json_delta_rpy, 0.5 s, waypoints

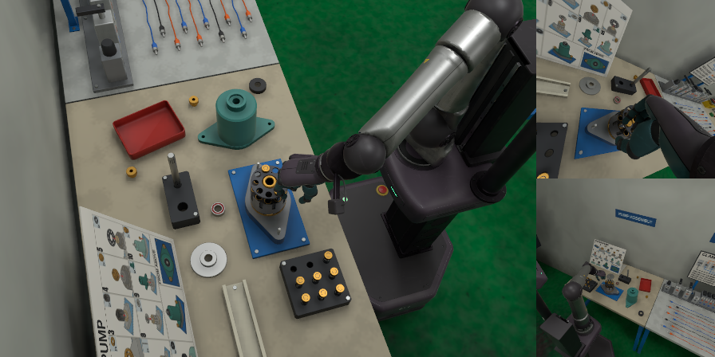R 450 111 1023, -1 0 -100, 86 -51 -1, 14, tips 15 26 124, 15 67 125, 7 43 73, -10 41 64, -22 39 58. Base. Camera 686 576 2022, -17 -46 -87, -96 28 4

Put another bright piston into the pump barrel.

{"arm": {"position": {"x": -55.8, "y": 107.0, "z": -72.4}, "rotation": {"roll": -0.1, "pitch": -0.5, "yaw": 14.4}, "thumb": {"thumb_x": -0.2, "thumb_y": 0.1, "thumb_z": 0.0}, "index": {"index_x": 0.4, "index_y": -1.1, "index_z": -0.1}, "middle": {"middle_x": -0.1, "middle_y": 0.3, "middle_z": -0.2}, "ring": {"ring_x": 0.0, "ring_y": 0.0, "ring_z": 1.4}, "little": {"little_x": 0.3, "little_y": 0.1, "little_z": 0.0}}, "base": {"forward": 0.0, "left": 0.1, "turn_left": 0.0}}
